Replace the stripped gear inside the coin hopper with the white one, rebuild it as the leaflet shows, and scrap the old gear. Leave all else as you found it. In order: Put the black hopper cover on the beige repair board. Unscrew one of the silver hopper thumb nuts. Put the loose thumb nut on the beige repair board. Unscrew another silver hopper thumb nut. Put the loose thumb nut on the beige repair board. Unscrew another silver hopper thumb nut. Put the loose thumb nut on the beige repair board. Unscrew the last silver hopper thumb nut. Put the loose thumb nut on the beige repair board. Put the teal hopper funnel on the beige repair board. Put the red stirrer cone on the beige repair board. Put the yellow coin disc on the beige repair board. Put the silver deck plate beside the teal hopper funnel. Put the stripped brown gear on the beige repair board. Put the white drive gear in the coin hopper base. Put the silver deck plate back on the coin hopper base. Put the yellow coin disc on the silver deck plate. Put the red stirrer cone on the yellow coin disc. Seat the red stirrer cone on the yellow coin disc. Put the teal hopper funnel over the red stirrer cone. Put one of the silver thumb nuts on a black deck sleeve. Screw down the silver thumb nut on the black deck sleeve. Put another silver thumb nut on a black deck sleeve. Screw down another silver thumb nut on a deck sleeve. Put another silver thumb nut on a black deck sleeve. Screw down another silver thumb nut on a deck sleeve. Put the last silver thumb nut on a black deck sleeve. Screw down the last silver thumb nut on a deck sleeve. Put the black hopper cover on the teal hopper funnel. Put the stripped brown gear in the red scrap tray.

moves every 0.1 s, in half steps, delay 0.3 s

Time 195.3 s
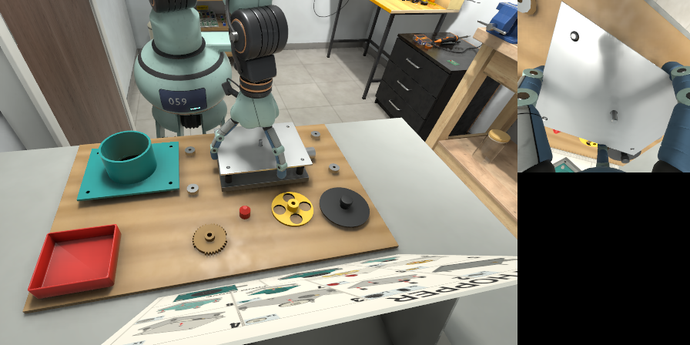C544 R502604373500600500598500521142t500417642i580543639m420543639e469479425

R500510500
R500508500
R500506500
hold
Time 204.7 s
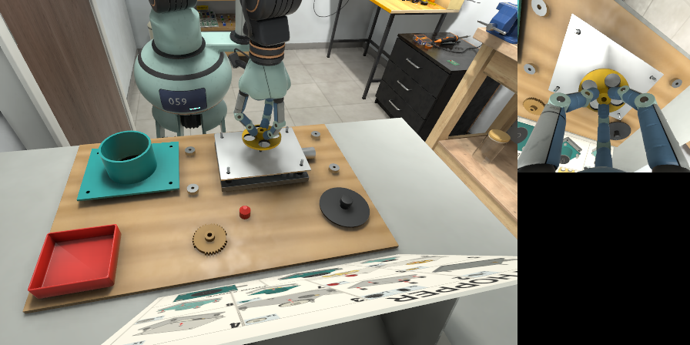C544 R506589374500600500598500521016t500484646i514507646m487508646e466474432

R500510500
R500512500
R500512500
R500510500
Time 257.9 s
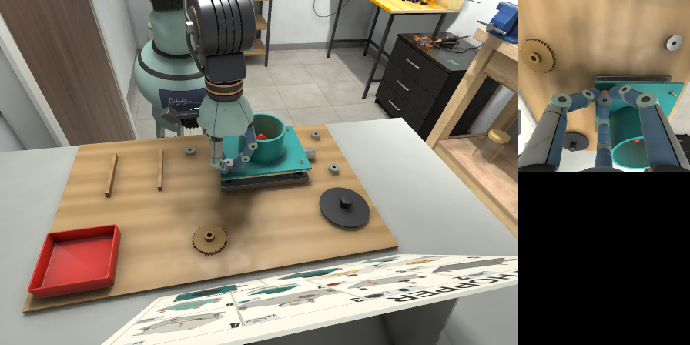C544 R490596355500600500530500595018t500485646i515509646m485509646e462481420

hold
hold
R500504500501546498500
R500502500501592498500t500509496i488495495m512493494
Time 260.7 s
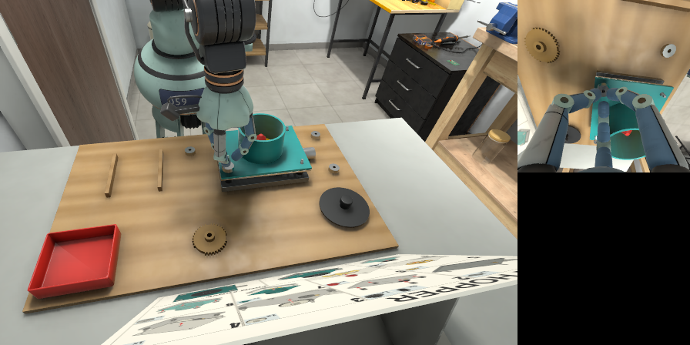C544 R490592356500600501503499600009t500488646i510506647m488507646e462480422

R500518500501612498500t500504500i496498500m504498500
R500518500500620500500t500504500i496497500m504497500
R502518501502620501500t500503500m505497500
R500520500503620499500t500504498i496497498m504497498
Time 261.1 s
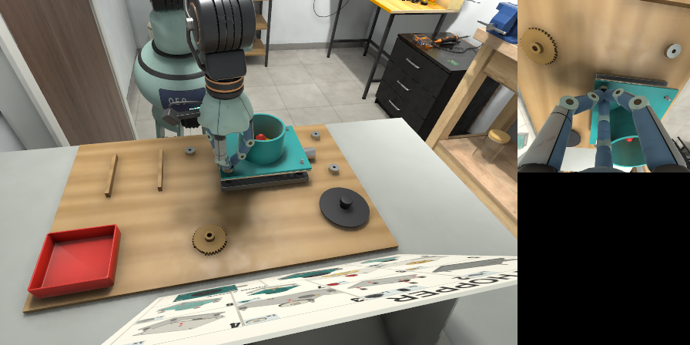C544 R490594356501600500540500592001t500493647i507505647m492505647e462480421

R500520500503620499500t500508496i490495495m509494495
R499520502503620499500t500510496i489494494m510494494
R500520500503622499500t500509496
R502520501503620499500
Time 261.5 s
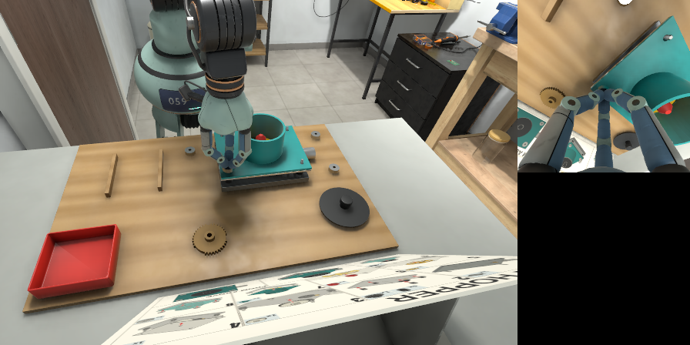C544 R490594356500600500596500528000t500494647i507504647m493504647e462481421

R502520501503620499500
R502520501503620499500
R502520501502620501500
R502520501502618501500
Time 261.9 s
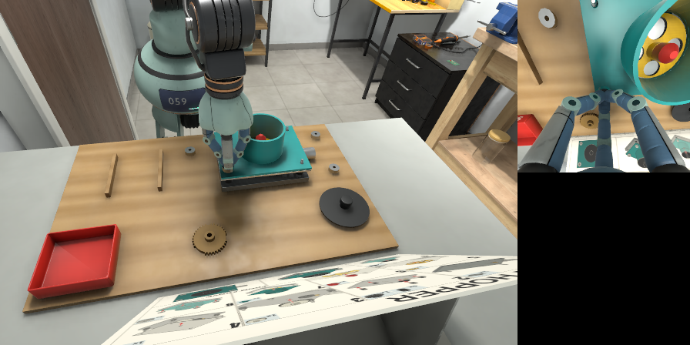C544 R490594356501600500587500451000t500494647i506504647m494505647e462481421

R502520501501620498500
R500520500501622498500
R500520500503622499500
R500520500503620499500
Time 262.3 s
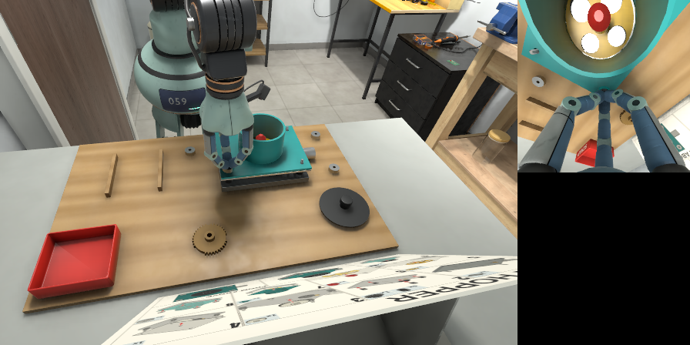C544 R490595356500600500507500400000t500495647i506504647m494505647e462481421

R500520500502622501500
R500520500502622501500
R500520500501622498500
R499520502501620498500
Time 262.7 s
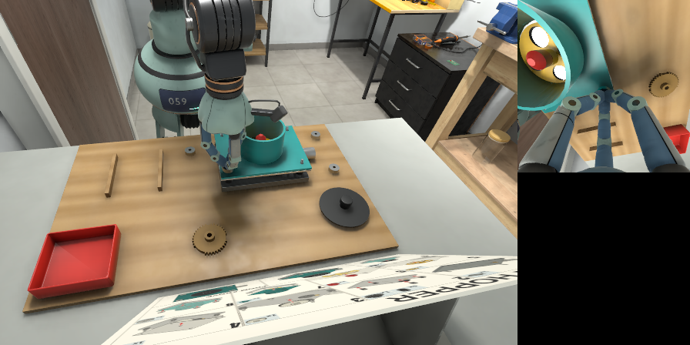C544 R490595356500600500426500433000t500495647i506504647m494505647e462481421

R500520500502618501500
R500520500502622501500
R499520502503620499500
R499516502503606499500
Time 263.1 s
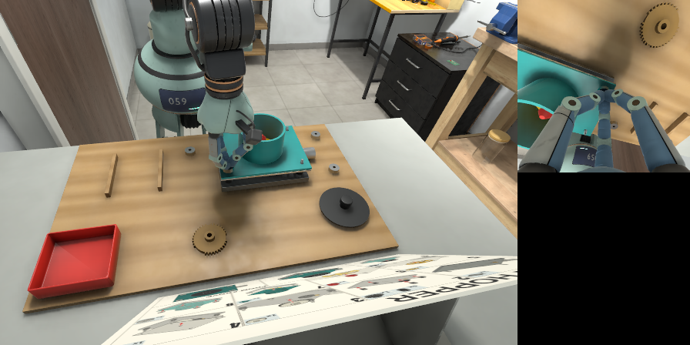C544 R490595356501600500401501516000t500494647i506504647m494505647e462481421

R499498502502522501500
R499480502501434503500
R500478500499390502500
R500490500500382500500
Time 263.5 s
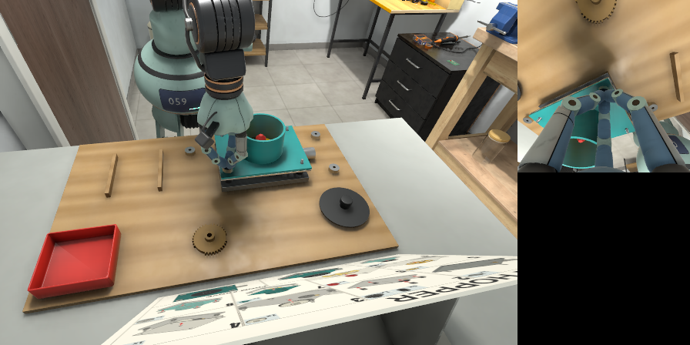C544 R490594356501600500426500568000t500494647i506504647m494505647e462480421

R500502500500380500500
R500504500500384500500
R500504500500384500500
R500504500498380499500
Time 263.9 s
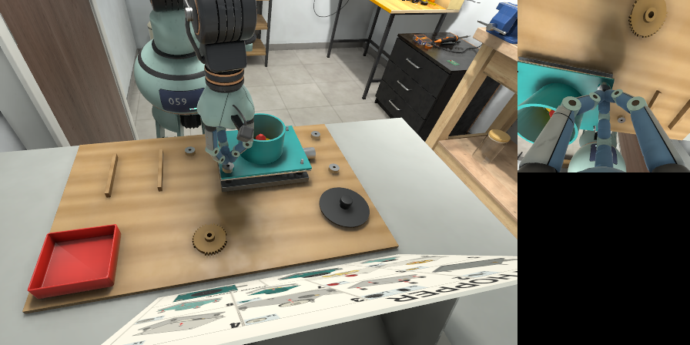C544 R490592356500600501401500488000t500494647i506504647m494505647e462479422

R500504500498382499500t500506497i493496496m506496496
R500504500499380502500t500505498i494496497m505496497
R500506500499382502500t500504498i495497497m505497497
R500506500500382500500
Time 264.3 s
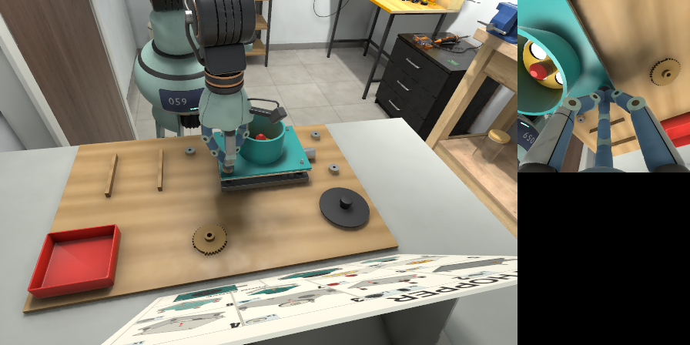C544 R490593356501600500446500416000t500494647i506504647m494505647e462479422

R500504500500382500500
R500504500499382502500t500504497
R500502500499382502500
R500502500500384500500
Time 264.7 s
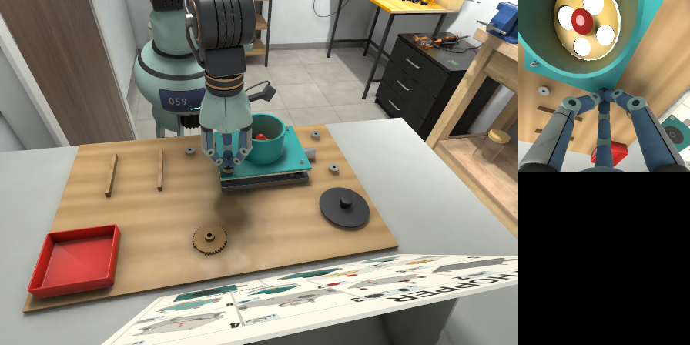C544 R490593356501600500532500405000t500494647i507505647m493505647e462480421

R500500500500380500500m505497497
R500500500499382502500
R502500501499382502500
R502500501500382500500
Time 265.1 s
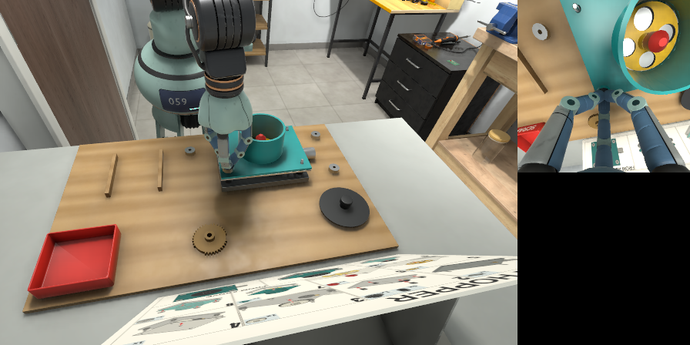C544 R490594356501600501589500455000t500493647i506504647m493505647e462480421

R500500500498380499500
R498500499498384499500
R499500502499380502500t500504498
R500502500499382502500i495498497
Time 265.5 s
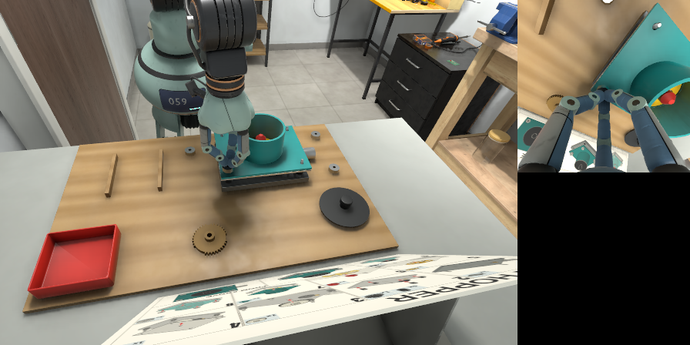C544 R490594356500600501591499541000t500493647i506504647m493505647e462480421

R500502500500382500500
R500500500500388500500
R500500500498430499500
R500500500498476499500
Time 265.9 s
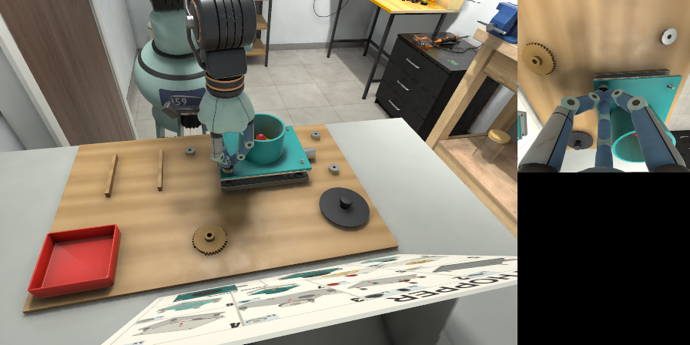C544 R490594356500600501514499599000t500493647i507504647m493505647e462480421

R500500500500496500500
R500500500
R500502500500508500500
R500512500500550500500
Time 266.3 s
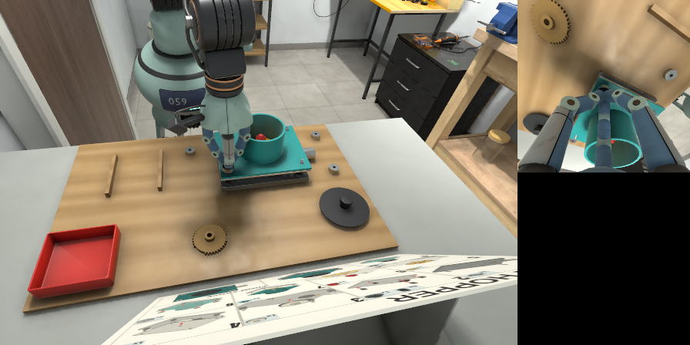C544 R490594356501600500483500599000t500493647i507505647m493505647e462480421

R500522500500594500500
R500518500500614500500
R500518500503620499500t500507496i491495495m508494495
R500518500503620499500m509494495
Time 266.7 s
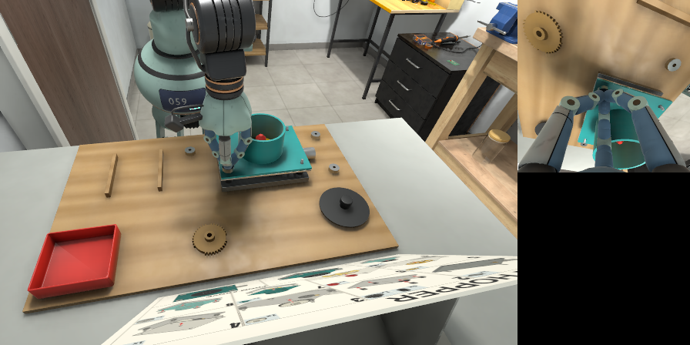C544 R490595356501600500519500598000t500494647i507504646m494505647e462480421

R499518502503618499500
R499518502503620499500t500508497i490494495
R500518500503618499500
R499518502502618501500
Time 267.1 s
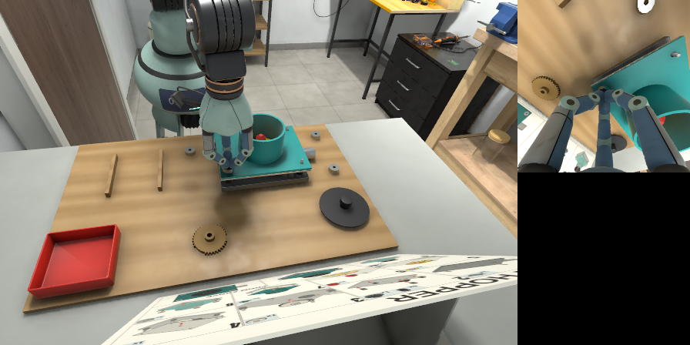C544 R490595356501600500588500547000t500494646i506504646m494504646e462481421

R501518503502620501500
R502518501503620499500
R502518501503620499500
R502518501503620499500
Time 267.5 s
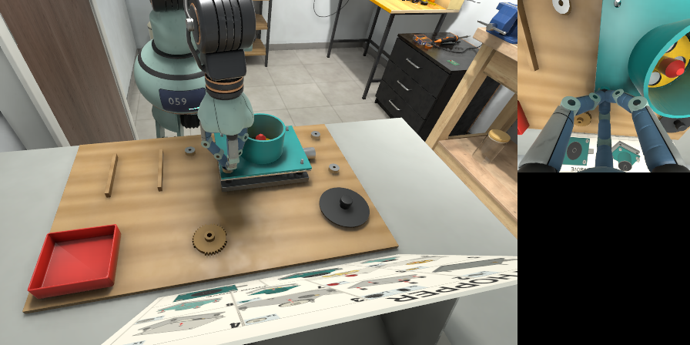C544 R490595356500600500592500461000t500495646i506505646m494505646e462481421

R502518501501618498500
R502518501501618498500
R502518501503620499500
R500518500503622499500
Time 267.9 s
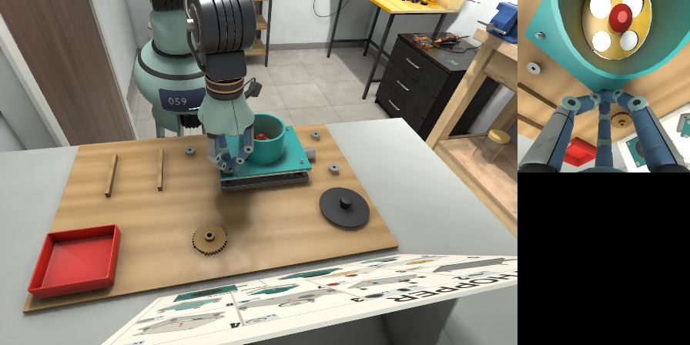C544 R490595356500600500527500404000t500495646i506505646m494505646e462481421

R500518500503620499500
R502518501500618500500
R502518501500618500500
R500518500503620499500
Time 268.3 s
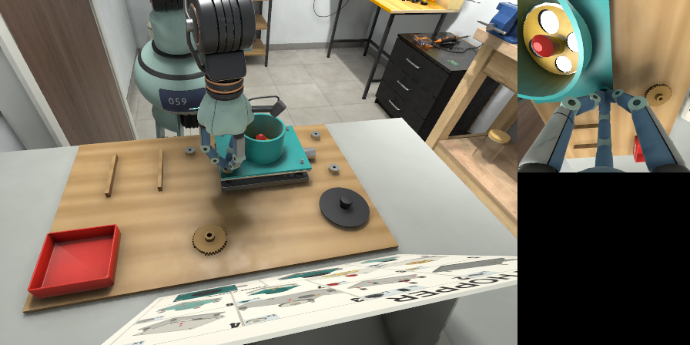C544 R490595356501600500451500413000t500495646i506505646m494505646e462481421

R500518500503620499500m509493495
R500518500502620501500
R501518503502618501500
R499518502501618498500
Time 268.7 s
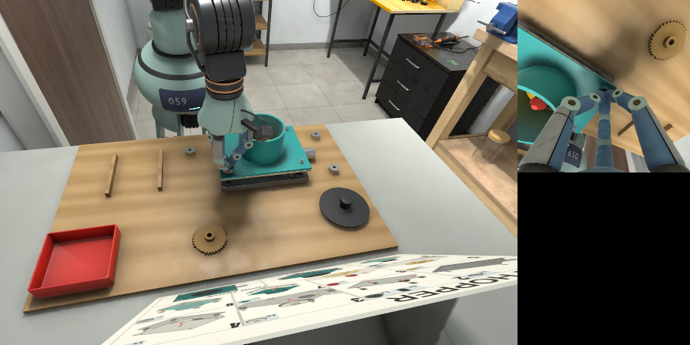C544 R490595356501600500400501494000t500495646i506505646m494505646e462481421

R499514502501604498500
R500496500502520501500
R500478500501432503500
R502478501499390502500t500508496
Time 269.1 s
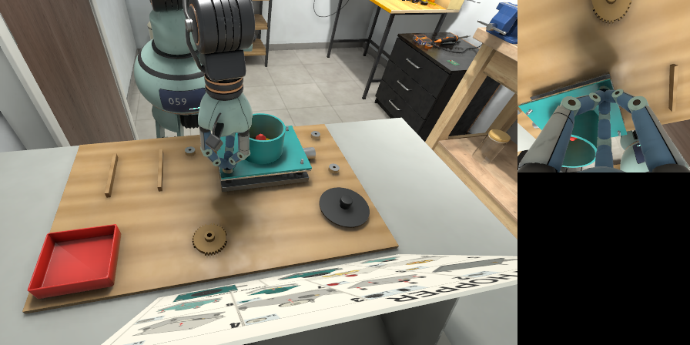C544 R490595356501600500429501571000t500495647i506504646m494505646e462480421

R499492502500380500500
R500502500500382500500
R501504498500382500500
R500504500498382499500
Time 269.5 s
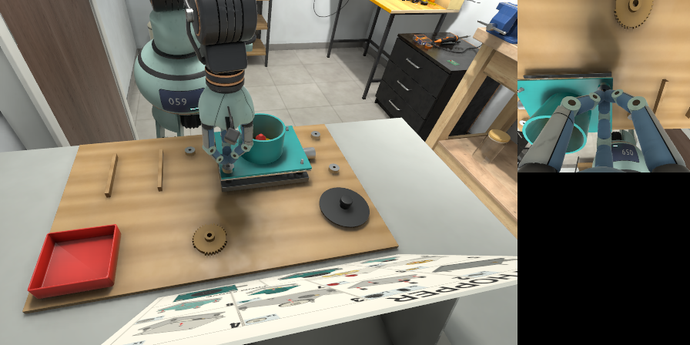C544 R490592356500600501401500512000t500494647i506504647m494505647e462479422

R500504500498382499500
R500504500499380502500t500505498i494496497m505496497
R500506500499382502500
R500506500500380500500t500505498i494496497m505497497
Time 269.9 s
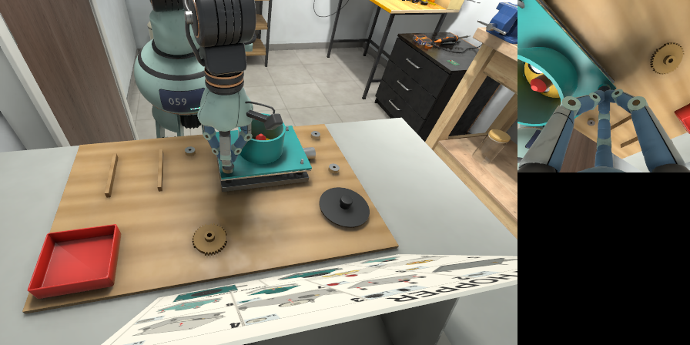C544 R490593356501600500429501430000t500494647i506504647m494505647e462480422

R500504500500380500500
R500504500499380502500t500505497i494497497m505497497
R500504500499382502500t500504497
R500502500500382500500
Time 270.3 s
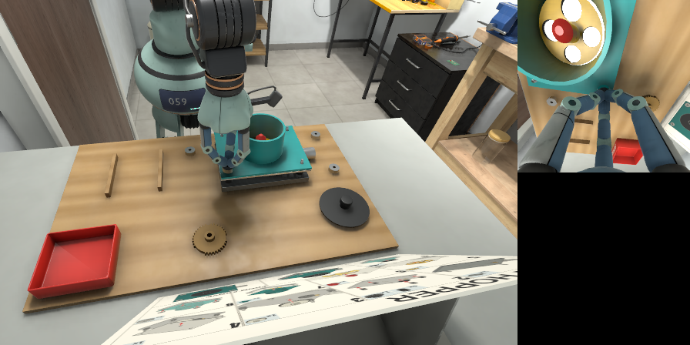C544 R490594356501600500499500400000t500494647i507504647m493505647e462480421

R500500500500382500500i495497497
R500500500499382502500
R500500500497382501500
R500500500500382500500
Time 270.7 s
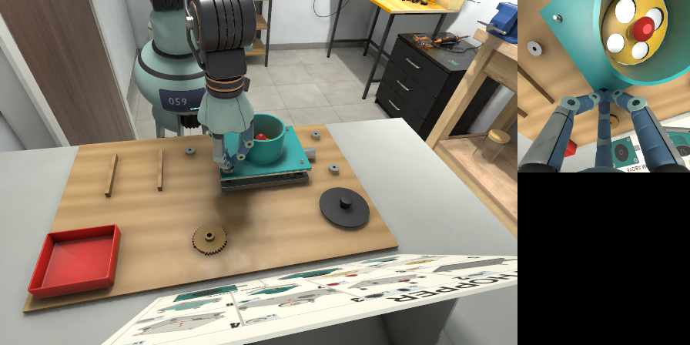C544 R490594356501600501584500446000t500494647i506505647m493505647e462480421

R499500502500380500500
R500502500500382500500
R500500500499382502500
R500500500497382501500
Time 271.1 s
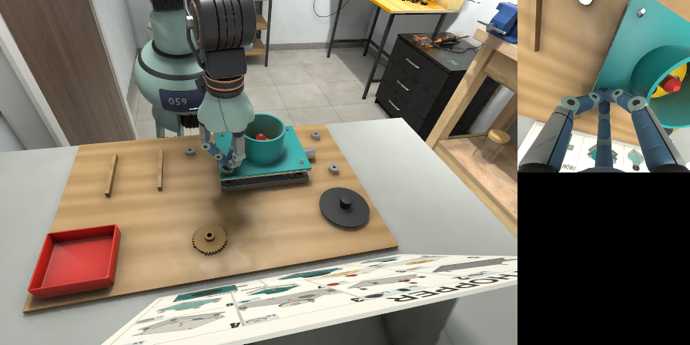C544 R490594356501600501595499532000t500494647i507505647m493505647e462480421

R500500500498382499500
R500500500500384500500
R500502500499398502500
R500512500500480500500t500504498
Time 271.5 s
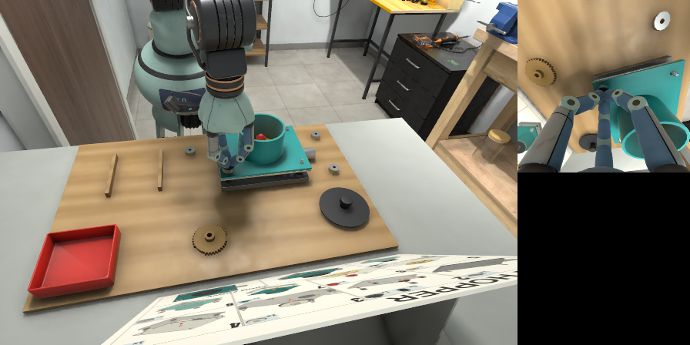C544 R490594356501600500545500589000t500494647i507505647m493505647e462480421

R500522500500570500500
R500518500500610500500
R500518500503618499500t500507496i491495495m508494495
R500518500503620499500t500508496m509494495
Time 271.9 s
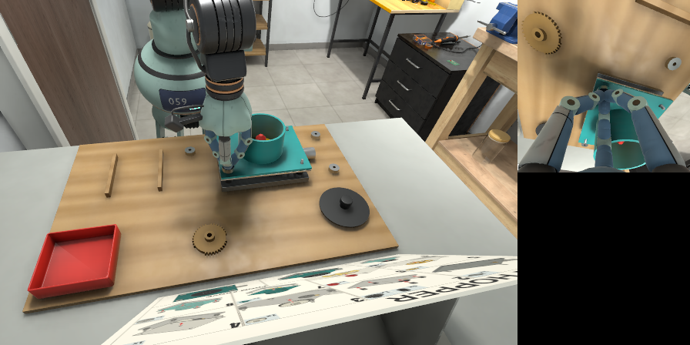C544 R490595356500600500519500598000t500494647i506504647m494505647e462481421

R499518502502620501500
R499518502502620501500i490494495
R499518502503622499500
R499518502503622499500t500508497m509494495
